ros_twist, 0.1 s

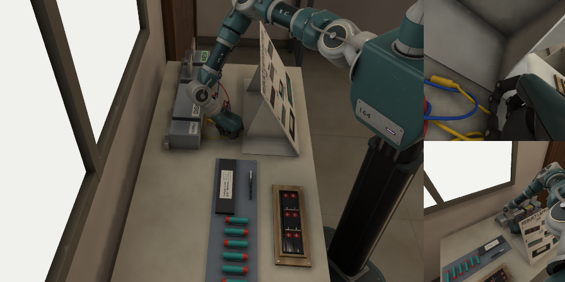R 203 -423 3, -1 0 -100, -71 70 1, 0, tips 19 39 107, 24 51 108, 6 45 63, -10 43 56, -22 42 51. Base. Camera 826 384 1012, -39 -58 -71, -83 56 1

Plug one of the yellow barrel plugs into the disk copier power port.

twist: {linear: {x: 0.019, y: 0.013, z: -0.003}, angular: {x: -0.02, y: -0.03, z: 0.05}}
gripper: {position: 0.000}
thumb: {thumb_x: 0.000, thumb_y: 0.000, thumb_z: 0.000}
index: {index_x: 0.000, index_y: 0.000, index_z: 0.000}
middle: {middle_x: 0.000, middle_y: 0.000, middle_z: 0.000}
ring: {ring_x: 0.000, ring_y: 0.000, ring_z: 0.000}
little: {little_x: 0.000, little_y: 0.000, little_z: 0.000}
cmd_vel: {linear: {x: 0.000, y: 0.000}, angular: {z: 0.00}}
